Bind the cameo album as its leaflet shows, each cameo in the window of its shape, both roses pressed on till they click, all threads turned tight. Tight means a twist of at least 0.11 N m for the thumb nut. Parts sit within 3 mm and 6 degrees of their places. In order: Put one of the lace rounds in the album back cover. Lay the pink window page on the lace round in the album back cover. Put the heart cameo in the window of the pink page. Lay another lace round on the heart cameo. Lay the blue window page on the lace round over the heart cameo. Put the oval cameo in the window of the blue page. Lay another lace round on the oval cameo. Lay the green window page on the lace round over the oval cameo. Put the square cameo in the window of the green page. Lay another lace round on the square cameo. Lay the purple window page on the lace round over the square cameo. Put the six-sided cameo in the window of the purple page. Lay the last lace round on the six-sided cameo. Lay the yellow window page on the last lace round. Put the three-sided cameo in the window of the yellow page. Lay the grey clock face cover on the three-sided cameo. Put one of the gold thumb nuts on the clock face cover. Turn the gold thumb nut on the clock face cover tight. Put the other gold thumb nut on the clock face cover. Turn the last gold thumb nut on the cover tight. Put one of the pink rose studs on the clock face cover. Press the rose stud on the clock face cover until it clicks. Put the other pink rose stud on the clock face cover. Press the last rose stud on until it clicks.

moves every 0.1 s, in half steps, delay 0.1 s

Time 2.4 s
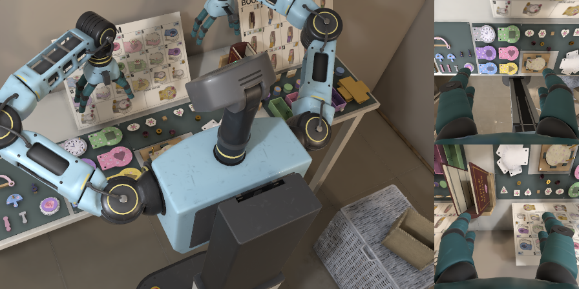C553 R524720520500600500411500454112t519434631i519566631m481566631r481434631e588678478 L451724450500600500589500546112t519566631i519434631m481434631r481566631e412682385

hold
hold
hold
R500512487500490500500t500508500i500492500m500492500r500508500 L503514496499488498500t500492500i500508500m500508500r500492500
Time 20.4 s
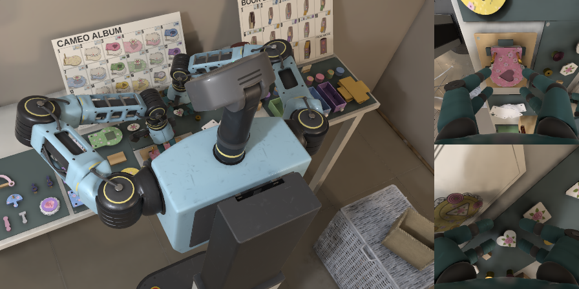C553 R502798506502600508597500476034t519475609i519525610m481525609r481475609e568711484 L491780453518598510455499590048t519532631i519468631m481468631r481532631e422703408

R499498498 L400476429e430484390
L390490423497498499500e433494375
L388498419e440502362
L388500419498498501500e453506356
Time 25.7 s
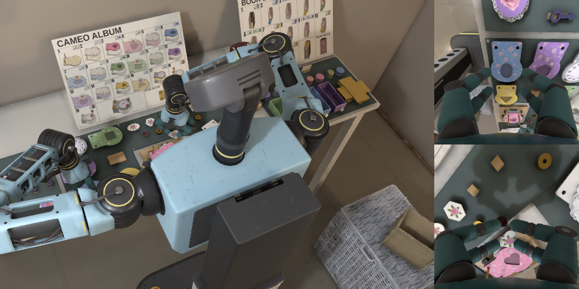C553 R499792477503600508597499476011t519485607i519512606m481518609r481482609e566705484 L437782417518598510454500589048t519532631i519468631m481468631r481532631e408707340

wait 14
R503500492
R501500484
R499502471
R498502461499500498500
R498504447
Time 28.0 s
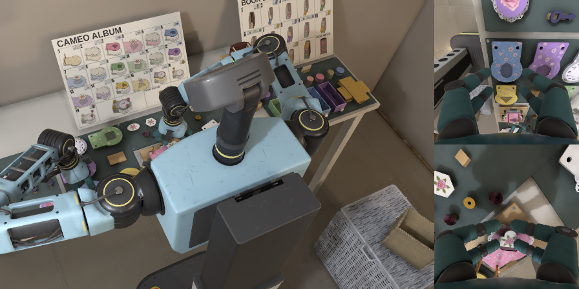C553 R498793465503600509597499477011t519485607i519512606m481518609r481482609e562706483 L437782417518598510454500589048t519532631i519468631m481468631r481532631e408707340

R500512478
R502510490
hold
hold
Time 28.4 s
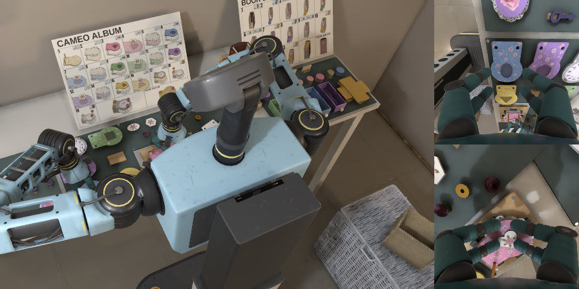C553 R497795462503600508597499477011t519485607i519512606m481518609r481482609e560707482 L437782417518598510454500589048t519532631i519468631m481468631r481532631e408707340

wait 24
R503500496i500501500m500495497r500505497
R503502496t500496502i500505502m500499499r500501499
Rt500492502i500510503m500504500r500496500
Rt500491502i500511503m500506501r500493501
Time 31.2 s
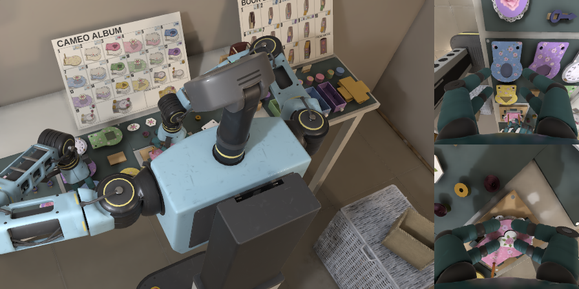C553 R497795461503600508597499477016t519483608i519515607m481518609r481482609e560707482 L437782417518598510454500589048t519532631i519468631m481468631r481532631e408707340

Rm500507501r500492501
R503498501m500506501
R503490501m500505500r500494501
R503480501
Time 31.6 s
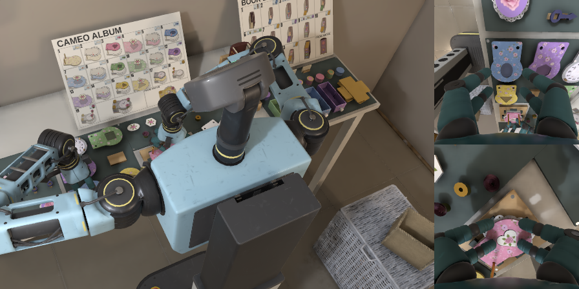C553 R497795461503600507597499477032t519476609i519524609m481525609r481476609e560707482 L437782417518598510454500589048t519532631i519468631m481468631r481532631e408707340

R502464499m500501500r500498501
R502450499m500500501r500500501e504470500
R502442499r500501500e507464501 Le499500503
R502442499r500501500
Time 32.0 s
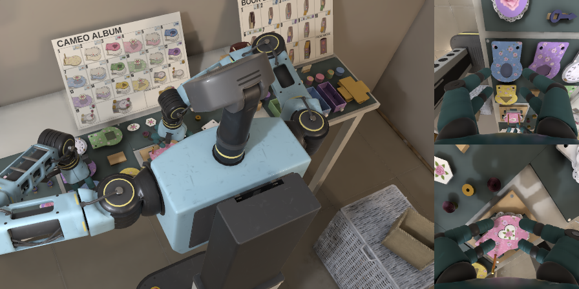C553 R497789461503600508597499477033t519476609i519524609m481525610r481475610e561705483 L437782417518598510454500589048t519532631i519468631m481468631r481532631e408707340

R502450499
R502464499
R502478499
Rm500500499
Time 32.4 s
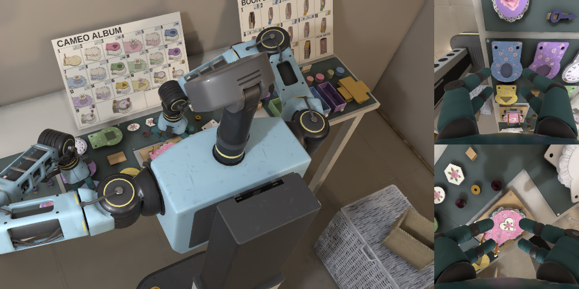C553 R497781461503600508597499477033t519476609i519524609m481525610r481475610e563700483 L437782417518598510454500589048t519532631i519468631m481468631r481532631e408707340

hold
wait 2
Rt500498502i500502502m500501502r500498502
Rt500489512i500511512m500510512r500489512
Rt500476520i500526520m500525521r500474520
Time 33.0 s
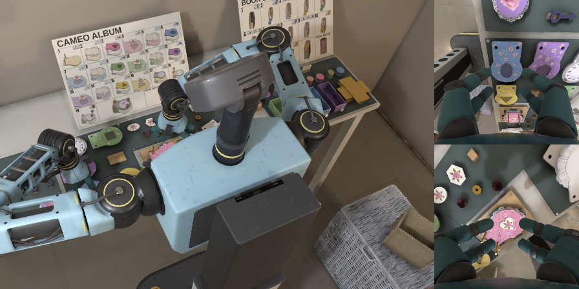C553 R497781462503600508597499477035t519474611i519525611m481526610r481474611e563699483 L437782417518598510454500589048t519532631i519468631m481468631r481532631e408707340

Rt500468518i500535519m500535519r500466518
Rt500471509i500530510m500530510r500471510
Ri500519503m500519503r500481503
Rm500509500
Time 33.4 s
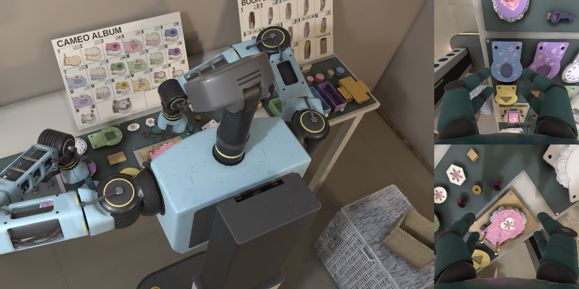C553 R497781461503600508597499477106t519438631i519561631m481560631r481440631e563699483 L437782417518598510454500589048t519532631i519468631m481468631r481532631e408707340

Rt500498500i500503500
hold
R511498499501498502500t500512500i500488500m500488500r500512500
R525498501499494503500
R546498502496488504500t500511499i500489499m500489499r500511499
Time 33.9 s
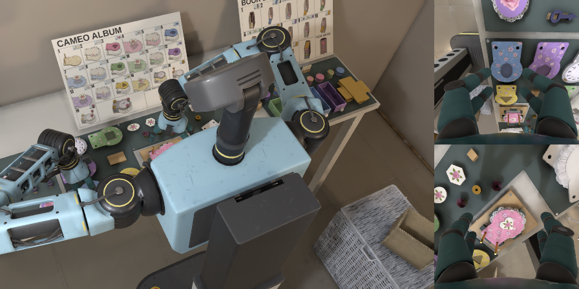C553 R498781461503600508597499478103t519441632i519560632m481561632r481440632e563699483 L437782417518598510454500589048t519532631i519468631m481468631r481532631e408707340

R569498504493482504500t500511499i500490499m500490499r500510499
R590496506489476501500t500512500i500489500m500489500r500511500
R608496506487472500500t500513500i500488500m500488500r500512500
R622496506485470501500t500513500i500488500m500488500r500512500
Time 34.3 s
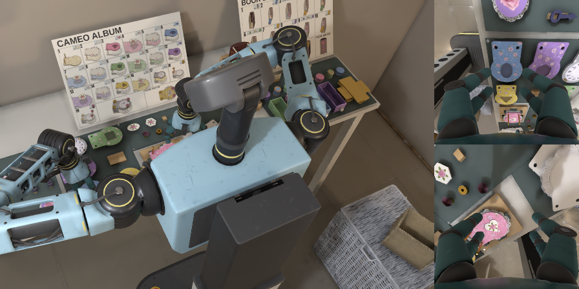C553 R509780462500600504599500488075t519456631i519547631m481547631r481453631e574699484 L437782417519598510454500589048t519532631i519468631m481468631r481532631e408707340

R626496507484468499500t500510500i500489500m500488500r500512500
R622496506484468499500t500505500i500490500m500490500r500510500
R610496506486472498500t500503500i500495500m500495500r500505500e617502462
R589496505487476497500
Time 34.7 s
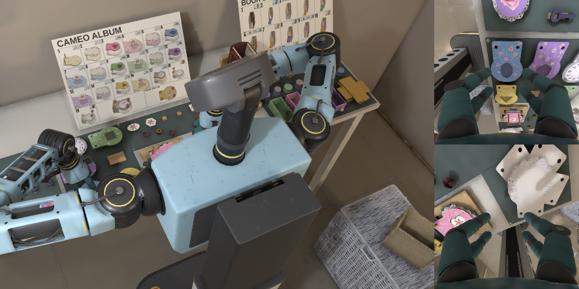C553 R529780464499600495600501506052t519467631i519535631m481535631r481466631e597699482 L438782417518598510454500589048t519532631i519468631m481468631r481532631e408707340

R566498503492482497500t500506499i500493499m500493499r500507499
R544498503494488496500t500502500i500496500m500496500r500504500
Rt500499500i500499500m500499500r500501500
Ri500502500r500498500
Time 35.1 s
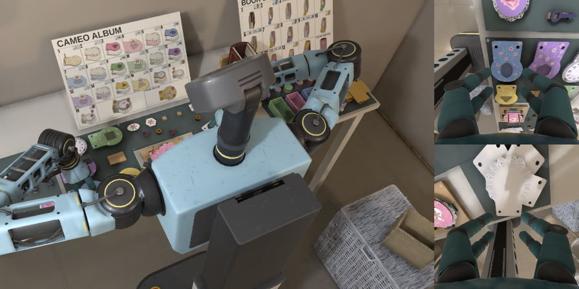C553 R539779464501600490599501516043t519470631i519530631m481530631r481470631e611700476 L438782417518598510454500589048t519532631i519468631m481468631r481532631e408707340

Rm500502500
hold
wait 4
R504510498 L502510499
R504524498 L504522498
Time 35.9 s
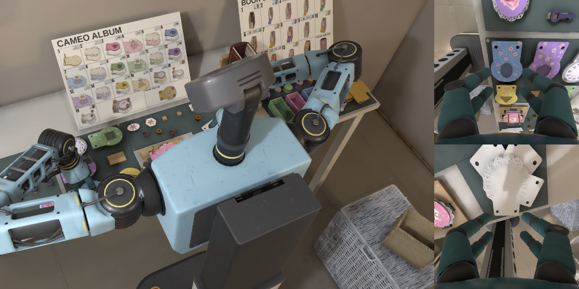C553 R540779464502599490599500516048t519468631i519532631m481532631r481468631e611700476 L438782417518598510454500589048t519532631i519468631m481468631r481532631e408707340

R504540498 L504540498
R502550499 L502548499
R502548499 L499546498
R502538499 L501538497
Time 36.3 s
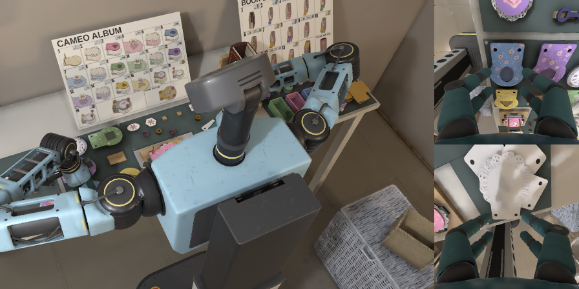C553 R540785464502599490599500516048t519468631i519532631m481532631r481468631e610702477 L438787417518598510454500589048t519532631i519468631m481468631r481532631e407708342

R501522497
hold
L502502499
hold
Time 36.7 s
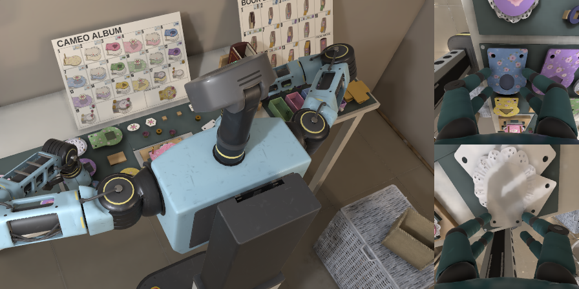C553 R540790464502599490599500516048t519468631i519532631m481532631r481468631e609704477 L438792417518598510454500589048t519532631i519468631m481468631r481532631e407708344

R502500499
hold
Rt500512500i500488500m500488500r500512500 Lt500488500i500512500m500512500r500489500
hold
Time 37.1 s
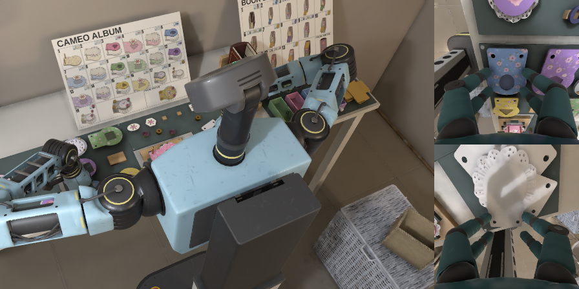C553 R540790464502599490599500516048t519468631i519532631m481532631r481468631e609704477 L438792417518598510454500589048t519532631i519468631m481468631r481532631e407708344

Rt500512500i500488500m500488500r500512500 Lt500488500i500512500m500512500r500489500
Rt500502499i500496498m500499499r500501499 Lt500498499i500503499m500501500r500499500
Rt500505498i500489497m500496498r500504498 Lt500494498i500509498m500503499r500497499
Rt500509497i500483495m500492497r500508497 Lt500492497i500513496m500505498r500494498
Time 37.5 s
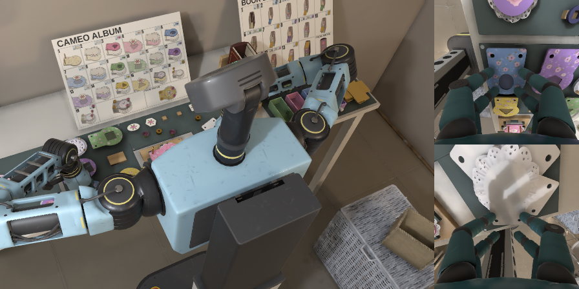C553 R540790464502599490599500516037t519475632i519529632m481520631r481480631e609704477 L438792417518598510454500589037t519526632i519473632m481479631r481521631e407708344

R498492496500502500500t500510497i500483495m500490497r500510497 L502492499t500491497i500514496m500507497r500492497
R491476496500508500500 L505478502t500490497i500515495m500507497r500493497
R468466489500524500500m500497499r500503499 L517458516t500489497i500517495m500505498r500495498
R435464481498548501500e445484523 L534442537500502500500
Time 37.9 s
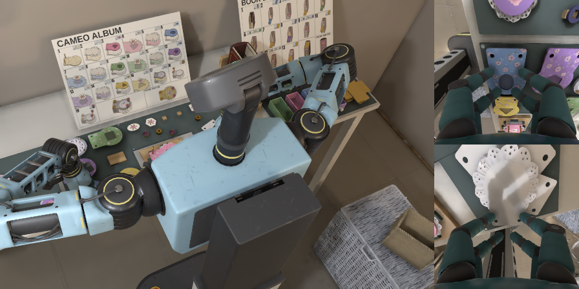C553 R540789464502599490599500515037t519475631i519528632m481512628r481488628e609704477 L438791417518598510454500589037t519526631i519472631m481485628r481515628e407708344

R402470473498572501500e410484534 L548434556
R375474468496592502500 L556434568
R360476465495604503500 L554444563
R354476463496608504500 L546456548e495476567
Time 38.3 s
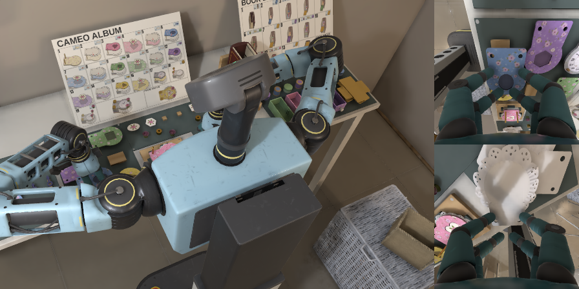C553 R526783461498599489598500480037t519475631i519528631m481512628r481488628e597701482 L444781425518598510454500589037t519526631i519472631m481488627r481512627e405705353

R359476463496606504500 L533470530e498482546
R371478466496598506500 Le501484529
R393480473498582505500 L507492505
R419486480498564505500
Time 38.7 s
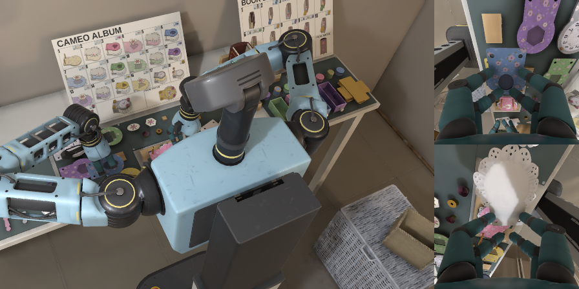C553 R503780455491599490570500429037t519475631i519528631m481512628r481488628e576701485 L450775432518598509454500589037t519526631i519472631m481488627r481512627e404702362

R449492487500542504500
R475494495
R492496497499510503500
hold
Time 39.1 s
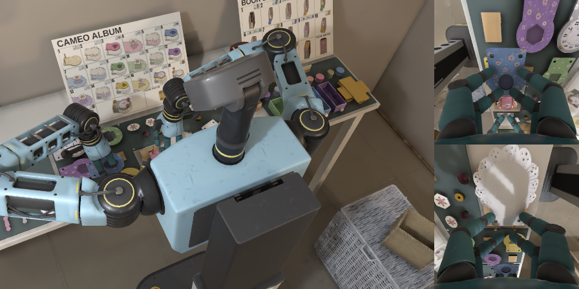C553 R491778453487599493546500411037t519474631i519528631m481512628r481488628e567701484 L450775432519598509454500589037t519526631i519472631m481488627r481512627e404701362

R502500499
hold
hold
hold
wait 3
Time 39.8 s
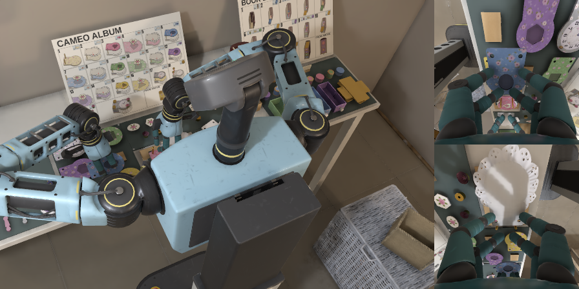C553 R491778453486599493545500411037t519474631i519528631m481512628r481488628e567701484 L450775432519598510454500589037t519526631i519472631m481488627r481512627e404701362

R494500496
R486500494
R474500488498500501500
R468502485
R469506487
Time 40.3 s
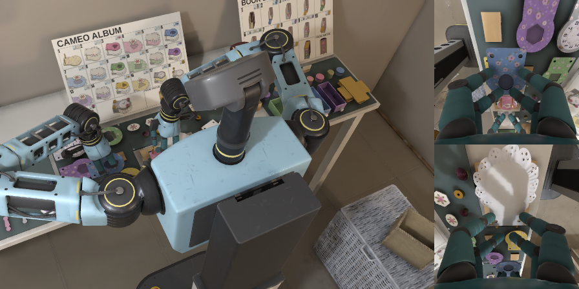C553 R489778452486599493545500411037t519474631i519528631m481512628r481488628e565702483 L450775432519598510454500589037t519526631i519472631m481488627r481512627e404701362

R479510488
R489512492
R496512497
hold
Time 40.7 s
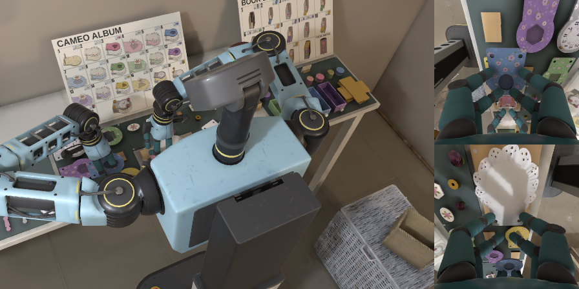C553 R484780450486599492545499411037t519474631i519528631m481512628r481488628e560703482 L450775432519598510454500589037t519526631i519472631m481488627r481512627e404701362

hold
hold
hold
R504504498
R504510498
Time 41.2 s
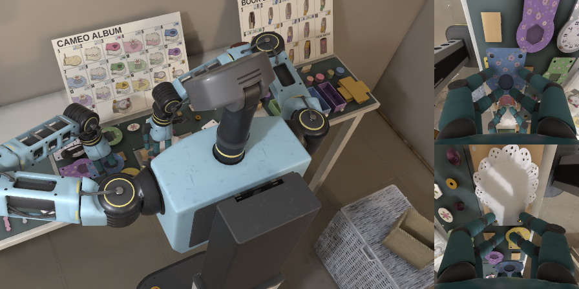C553 R484781450486599492545499411037t519474631i519528631m481512628r481488628e560704482 L450775432519598510454500589037t519526631i519472631m481488627r481512627e404701362

R504520498
R504526498
R502530499
R503530501
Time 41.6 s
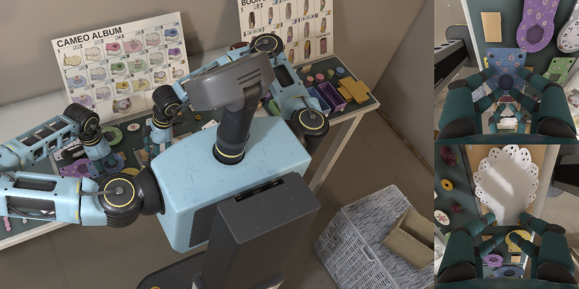C553 R484784450486599492545499411037t519474631i519528631m481512628r481488628e559705482 L450775432519598510454500589037t519526631i519472631m481488627r481512627e404701362

R502526499
R502520499
hold
hold
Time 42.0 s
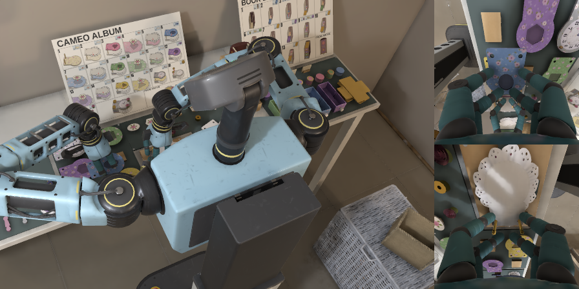C553 R484788450486599492545499411037t519474631i519528631m481512628r481488628e558708482 L450775432519598510454500589037t519526631i519472631m481488627r481512627e404701362

R504502498
R504500498
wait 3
Rt500507498i500485496m500503501r500497501
Rt500496502i500498501m500515505r500485505
Rt500480504i500514503m500535507r500465507
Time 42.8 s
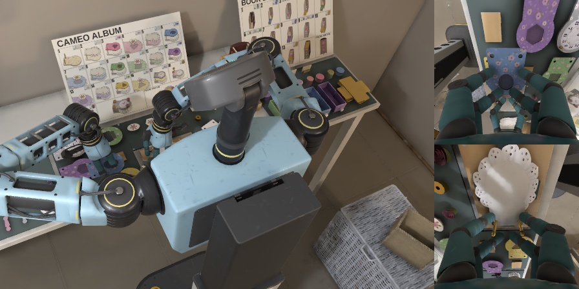C553 R484789450486599492545499411037t519474631i519528631m481513628r481487628e558708482 L450775432519598510454500589037t519526631i519472631m481488627r481512627e404701362

Rt500467501i500533501m500542504r500458504
Rt500468499i500537499m500539499r500461499
Rt500479497i500526497m500523497r500477497
Rt500490498i500513497m500514497r500486497
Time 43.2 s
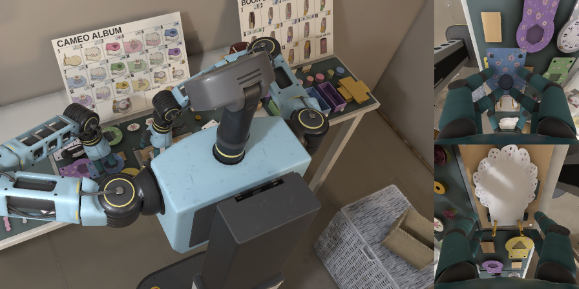C553 R484789450486599492545499411101t519441633i519558634m481556634r481444634e558708482 L450775432519598510454500589037t519526631i519472631m481488627r481512627e404701362

hold
Rt500498499
R502492499501500502500t500511499i500489499m500490499r500510499
R503478501
